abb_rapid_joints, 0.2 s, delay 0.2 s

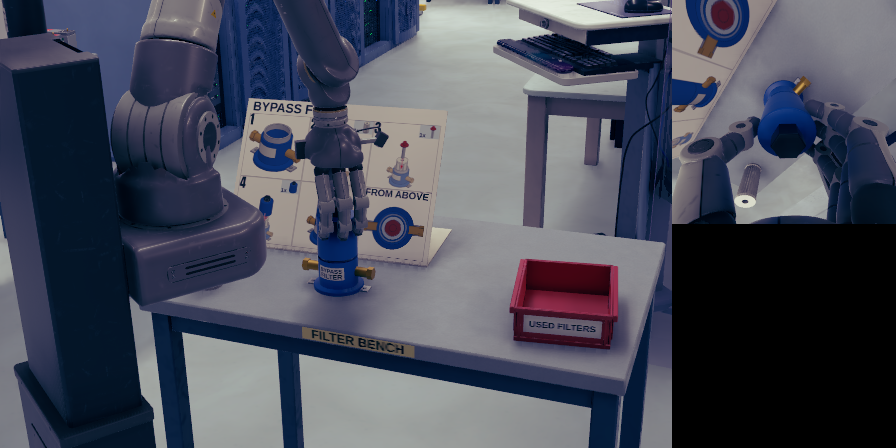R joints -41 28 -12 123 -1 36 120, 441 211 128, -1 -4 -100, -29 -96 4, 65, tips 0 -42 175, 30 35 177, 0 46 178, -30 34 177. Torso joints 859. Base. Camera -388 -1175 768, 48 80 -37, 85 -53 -3
MoveAbsJ [-40.8,28.4,-12.3,123.0,-0.8,35.8,120.0], vmax, fine, tool0;
g_MoveTo 64.9;
Set_thumb [0.0,-41.9,175.4];
Set_index [30.3,35.0,177.1];
Set_middle [0.0,46.3,178.2];
Set_ring [-30.3,34.3,177.2];
Set_torso [859.4];
Set_base [0.0,0.0,0.0];

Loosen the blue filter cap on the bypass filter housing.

MoveAbsJ [-29.2,26.7,0.9,125.1,-12.8,32.4,83.6], vmax, fine, tool0;
g_MoveTo 50.1;
Set_thumb [0.0,-9.9,165.4];
Set_index [30.3,21.2,174.2];
Set_middle [0.0,21.8,174.2];
Set_ring [-30.3,21.8,174.9];
